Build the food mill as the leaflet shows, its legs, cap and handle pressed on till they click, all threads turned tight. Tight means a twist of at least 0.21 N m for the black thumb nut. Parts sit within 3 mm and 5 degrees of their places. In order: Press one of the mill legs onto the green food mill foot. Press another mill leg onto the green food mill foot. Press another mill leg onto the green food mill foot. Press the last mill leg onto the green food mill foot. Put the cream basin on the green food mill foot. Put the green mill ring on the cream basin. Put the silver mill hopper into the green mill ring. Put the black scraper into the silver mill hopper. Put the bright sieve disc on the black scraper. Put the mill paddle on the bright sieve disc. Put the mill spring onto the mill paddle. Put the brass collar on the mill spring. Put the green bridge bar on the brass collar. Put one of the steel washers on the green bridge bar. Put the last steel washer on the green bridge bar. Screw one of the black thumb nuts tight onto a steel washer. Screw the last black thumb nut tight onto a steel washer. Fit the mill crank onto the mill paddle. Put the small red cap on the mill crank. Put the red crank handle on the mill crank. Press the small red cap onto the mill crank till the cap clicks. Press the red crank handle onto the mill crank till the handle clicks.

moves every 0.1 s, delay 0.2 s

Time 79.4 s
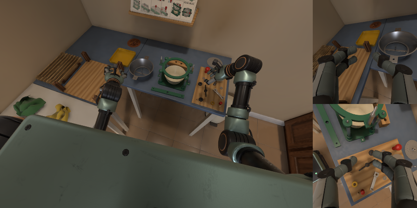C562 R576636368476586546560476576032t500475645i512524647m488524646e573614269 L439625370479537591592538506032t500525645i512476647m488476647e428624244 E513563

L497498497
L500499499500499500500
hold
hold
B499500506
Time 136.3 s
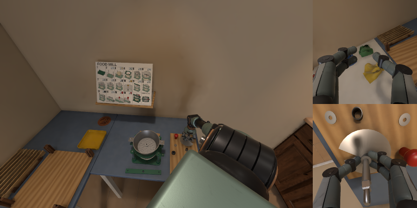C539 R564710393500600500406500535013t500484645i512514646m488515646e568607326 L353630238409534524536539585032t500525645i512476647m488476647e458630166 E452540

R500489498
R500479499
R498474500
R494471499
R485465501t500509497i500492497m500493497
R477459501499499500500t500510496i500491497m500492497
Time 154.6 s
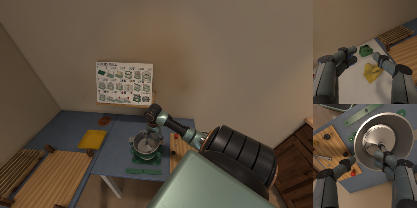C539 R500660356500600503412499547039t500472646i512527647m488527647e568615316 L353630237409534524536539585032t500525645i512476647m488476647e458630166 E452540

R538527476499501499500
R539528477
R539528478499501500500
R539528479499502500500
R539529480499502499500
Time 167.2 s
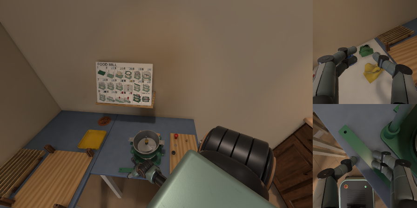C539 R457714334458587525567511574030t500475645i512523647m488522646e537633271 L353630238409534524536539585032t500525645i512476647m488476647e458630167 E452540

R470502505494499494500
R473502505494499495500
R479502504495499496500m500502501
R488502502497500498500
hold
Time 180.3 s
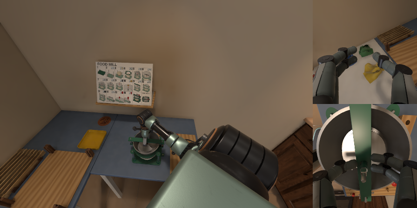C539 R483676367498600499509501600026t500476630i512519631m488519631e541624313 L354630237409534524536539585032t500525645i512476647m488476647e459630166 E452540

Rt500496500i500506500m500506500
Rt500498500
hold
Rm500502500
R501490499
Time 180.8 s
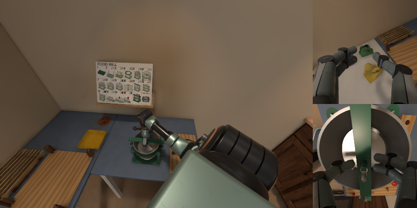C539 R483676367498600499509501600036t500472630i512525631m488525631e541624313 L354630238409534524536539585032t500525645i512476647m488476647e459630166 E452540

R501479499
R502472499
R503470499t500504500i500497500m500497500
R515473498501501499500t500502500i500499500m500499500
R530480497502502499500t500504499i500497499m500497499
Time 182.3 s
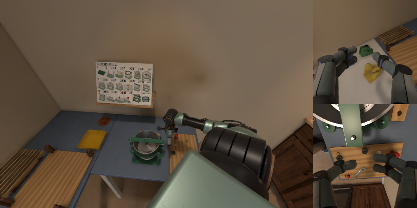C539 R526677367503600501511499599030t500476629i512523631m488523631e588594322 L353630238409534524536539585032t500525645i512476647m488476647e458630167 E452540

R543526500i500499500m500499500
R543526500
R544527500499500500500
R543527500
R542526500500500501500
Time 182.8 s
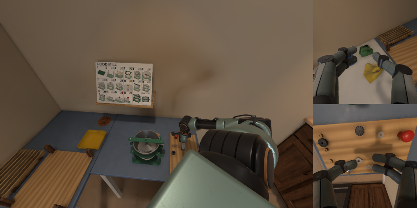C539 R550693368503600500511499599027t500477629i512521630m488522630e594588320 L353630238409534524536539585032t500525645i512476647m488476647e458630167 E452540

R542526499
R535521498500500501500
R525515499500501502500
R513507499
R505502499501500500500
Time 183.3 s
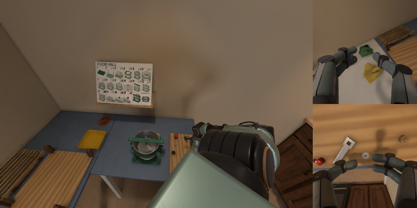C539 R571706368500600499511501599027t500477629i512521630m488521630e593594315 L353630238409534524536539585032t500525645i512476647m488476647e458630167 E452540

hold
hold
hold
hold
R498509498
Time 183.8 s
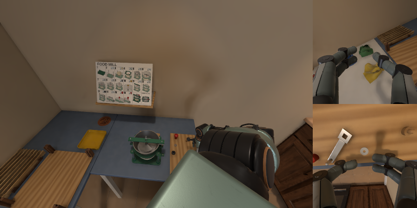C539 R573708368500600500512500599027t500477629i512521630m488521630e594594315 L353630238409534524536539585032t500525645i512476647m488476647e458630167 E452540

R496519498
R496521498
R498518498
R499514499
R499509499
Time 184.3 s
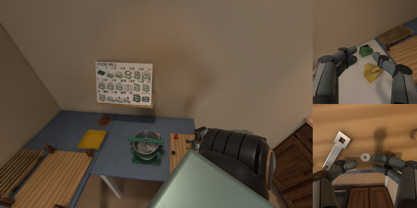C539 R572716368500600500512500599027t500477629i512521630m488521630e587603312 L353630238409534524536539585032t500525645i512476647m488476647e458630167 E452540

R500503499
hold
Ri500501501
Rm500500501
Rt500503501i500497501m500496501
Rt500504500i500496500
Rt500505500i500495500m500495500
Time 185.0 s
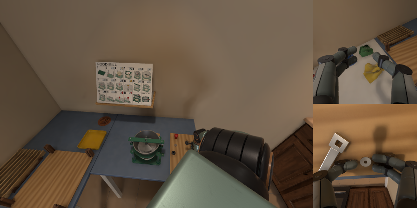C539 R572719368500600500512500599027t500478629i512521630m488521630e585606311 L353630238409534524536539585032t500525645i512476647m488476647e458630167 E452540

Ri500495500m500495500
Rt500503500i500495500m500495500
Ri500495500m500495500
Rt500503500i500495500m500495500
Rt500503500i500495500m500495500
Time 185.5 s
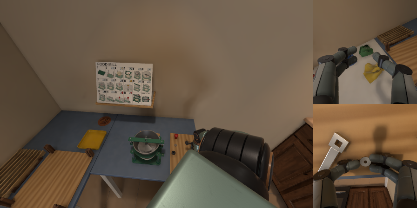C539 R572719368500600500512500599015t500483629i512515630m488515630e585606311 L353630238409534524536539585032t500525645i512476647m488476647e458630167 E452540

Rt500499500i500500501m500500501
Rt500501499i500499499m500499499
Rt500503498i500498498m500498498
Rt500504498i500497498m500497498
Ri500497499m500497499
hold
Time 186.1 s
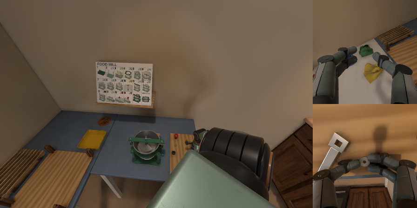C539 R572719368500600500512500599012t500483629i512512630m488512630e585606311 L353630238409534524536539585032t500525645i512476647m488476647e458630167 E452540

hold
R498492499
R494483498500499500500
R482476496500497500500
R470474494500496500500
R462472493500496500500
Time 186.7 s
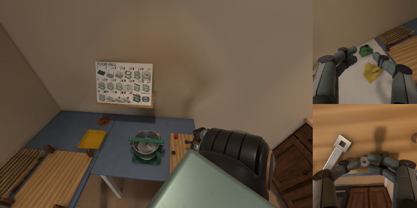C539 R568713367500600500510500600012t500483629i512512631m488512631e589601312 L353630238409534524536539585032t500525645i512476647m488476647e458630167 E452540

R459470494499497500500
R459469494499498500500
R461468496
R462467497
R463467497499501500500
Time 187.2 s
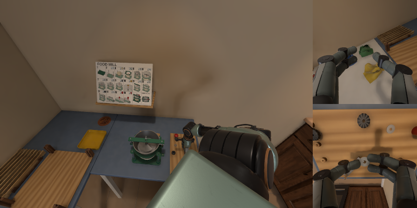C539 R547697364501600500505500600012t500483629i512512631m488512631e592594316 L353630238409534524536539585032t500525645i512476647m488476647e458630167 E452540

R464466498
R464465499500502500500
R464465500500504500500
R463464500500504500500
R465466500500504500500
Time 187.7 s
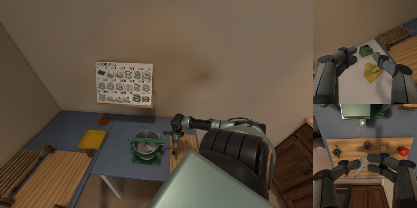C539 R527678364501600499509501600012t500483629i512512631m488512631e588594322 L353630238409534524536539585032t500525645i512476647m488476647e458630167 E452540

R466467500500504501500
R471476500500501501500
R477487499500499501500
R488495498
R497498498501499501500
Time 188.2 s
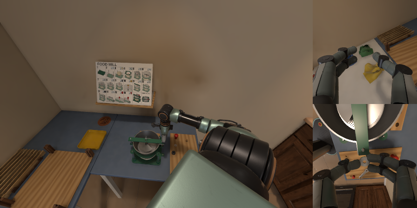C539 R510665365500600499512501599012t500483629i512512631m488512631e578604323 L353630238409534524536539585032t500525645i512476647m488476647e459630167 E452540

hold
R501499499500500500500
hold
hold
R500508499
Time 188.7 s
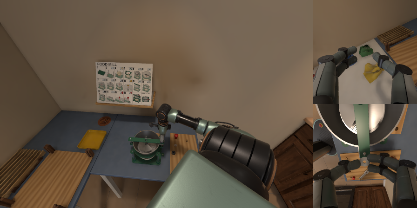C539 R509664365499600500512501599012t500483629i512512631m488512631e577604323 L353630238409534524536539585032t500525645i512476647m488476647e458630167 E452540

R500516498501500501500
R501516498
R501512498
R500508498
R500506499
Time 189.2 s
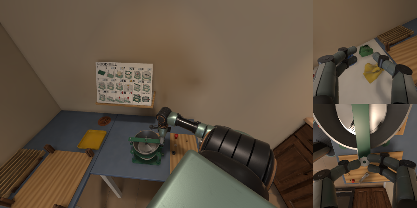C539 R509671364498600500512500599012t500483629i512512631m488512631e576608319 L353630238409534524536539585032t500525645i512476647m488476647e458630167 E452540

R500504499
R500504499
hold
hold
hold
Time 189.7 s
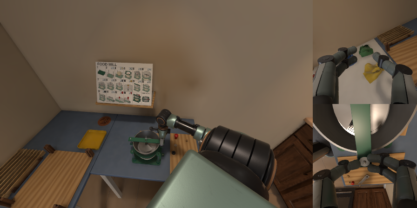C539 R509674364498600500512500599012t500483629i512512631m488512631e574610318 L353630238409534524536539585032t500525645i512476647m488476647e458630167 E452540

R501501499
R501503499t500503499
Rt500501500i500499500m500499500
Rt500499500i500501500m500501500
Rt500498500i500503500m500503500
Rt500496500i500504500m500504500
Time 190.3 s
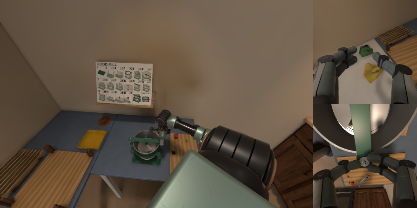C539 R509675365498600500512500599012t500483629i512512631m488512631e574611317 L353630238409534524536539585032t500525645i512476647m488476647e458630167 E452540

Rt500495500i500505500m500506500
Rt500494500i500507500m500508500
Rt500495501i500506500m500507501
Rt500499501
R500497499t500501500m500503501
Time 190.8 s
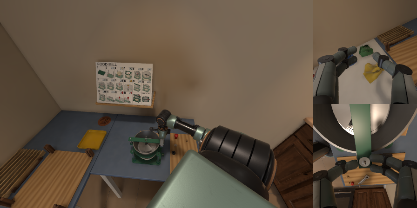C539 R509675365498600500512500599025t500477629i512519630m488519630e574611317 L353630238409534524536539585032t500525645i512476647m488476647e458630167 E452540

R500487499t500502500i500500501m500499500
R502478500499498500500t500500499i500501500m500501500
R511481505498492499500m500500499
R519492511496487499500t500499500m500501500
R528510517497483500500
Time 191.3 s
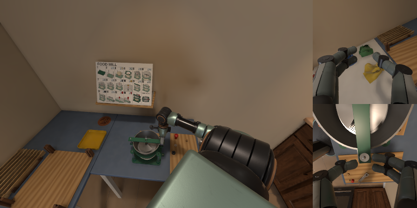C539 R511668366499600499507501600027t500478629i512521631m488522631e577605322 L353630238409534524536539585032t500525645i512476647m488476647e459630167 E452540

R533526520499481502500
R534535519501481503500
R532538518502481503500
R528540516502481502500
R526542514502481501500
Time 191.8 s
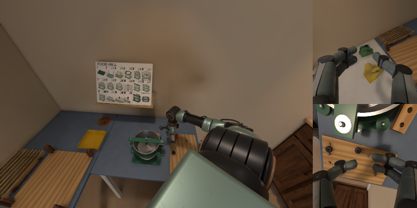C539 R527683376497600496473503596028t500477629i512522630m488522631e581600323 L353630238409534524536539585032t500525645i512476647m488476647e458630166 E452540

R522542512502481500500
R519542511503481498500
R513533507503485497500
R508522503503489497500
R505510501
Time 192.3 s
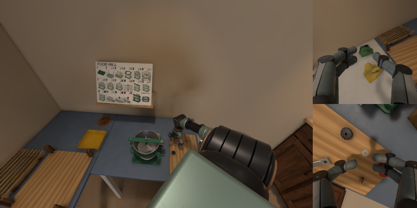C539 R539705383499600498443501582028t500477629i512522630m488522631e571611319 L353630238409534524536539585032t500525645i512476647m488476647e458630166 E452540

hold
R500499499
R500499499500500500500
hold
R499500499
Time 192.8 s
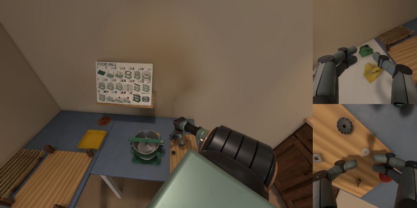C539 R540708383500600500439500579028t500477629i512522630m488522631e569612319 L353630238409534524536539585032t500525645i512476647m488476647e458630167 E452540

R498508499
R498517498
R498520497
R499518498
R500514499
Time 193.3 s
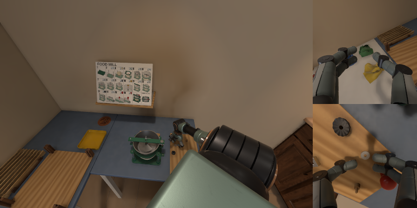C539 R539714383500600499439501579028t500477629i512522630m488522631e563615319 L353630238409534524536539585032t500525645i512476647m488476647e458630167 E452540

R500509499
hold
hold
R501500498
Rm500500501
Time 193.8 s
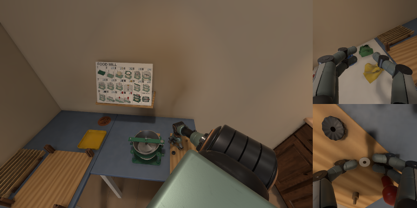C539 R539719383500600500439500579028t500477629i512521630m488522630e559617320 L353630238409534524536539585032t500525645i512476647m488476647e459630167 E452540

Rt500505500i500496500m500496500
hold
Ri500496500m500495500
Rt500503500i500496500m500496500
Ri500496501m500496501
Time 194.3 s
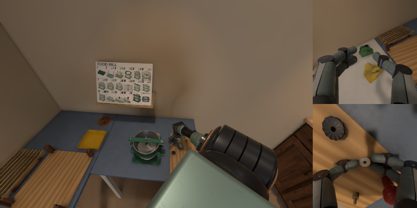C539 R539719383500600500439500579020t500481629i512518630m488518630e559617320 L353630238409534524536539585032t500525645i512476647m488476647e459630167 E452540

Rt500502501i500496501m500496501
Rt500503501i500496501m500496501
Rt500503500i500495500m500495500
Rt500504500i500495500m500495500
Rt500501499i500499499m500499499
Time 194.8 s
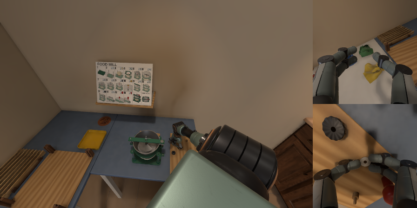C539 R539719383500600500439500579013t500484630i512514631m488514631e559617320 L353630238409534524536539585032t500525645i512476647m488476647e459630167 E452540

Rt500503498i500498498m500497498
hold
hold
hold
R500491499
R498479499500500501500
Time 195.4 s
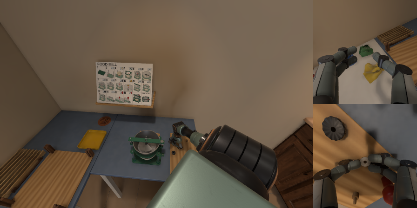C539 R539719383500600500439500579013t500484630i512513631m488514631e559617320 L353630238409534524536539585032t500525645i512476647m488476647e459630167 E452540

R492467499
R485459497
R479454497
R475454496499501501500
R471454495
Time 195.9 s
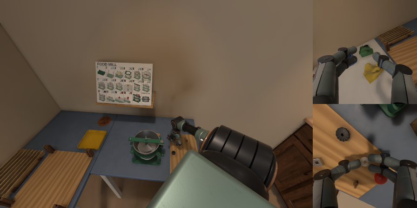C539 R533701383499600500439499579013t500484630i512513630m488514631e570612319 L353630238409534524536539585032t500525645i512476647m488476647e458630167 E452540

R467457494
R465462493
R462463493
R460466492
R457469491499500501500
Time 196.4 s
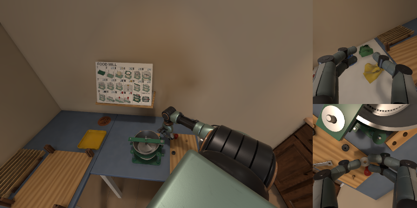C539 R515679380499600500439500579013t500484630i512513630m488514631e570610322 L353630238409534524536539585032t500525645i512476647m488476647e458630167 E452540

R455473490
R453475490
R453478490
R451481489
R449484489
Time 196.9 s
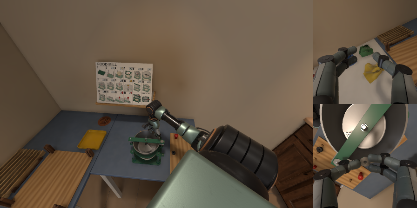C539 R490665375498600499439500579013t500484630i512513630m488514631e549618322 L353630238409534523536539585032t500525645i512476647m488476647e459630167 E452540

R449488489
R451494490
R452500490501499499500
R461508492
R475512496501499499500
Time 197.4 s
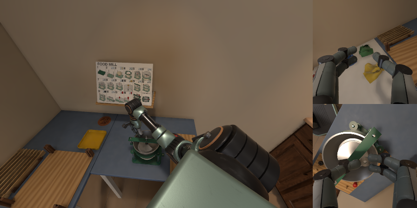C539 R463661370499600499439500579013t500484630i512513630m488514631e519621317 L354630237409534523536539585032t500525645i512476647m488476647e459630167 E452540

R488509498
R498502499501500500500
hold
hold
hold
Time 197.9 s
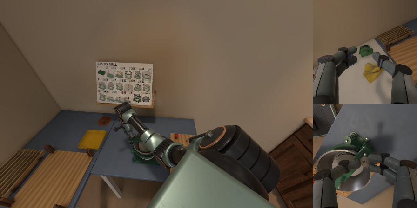C539 R456664369500600500438500579013t500484630i512513630m488514631e512620314 L354630237409534524536539585032t500525645i512476647m488476647e459630166 E452540

hold
R500508501
R501516501
R501516500
R501512500
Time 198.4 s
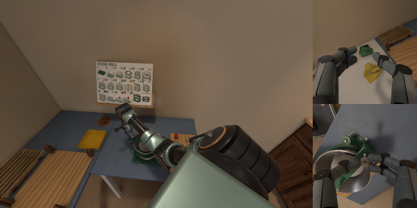C539 R456668370500600500438500579013t500484630i512513630m488514631e512620314 L354630237409534524536539585032t500525645i512476647m488476647e459630166 E452540

R501507500
R501505499
R501505499
R501504499
R501502499
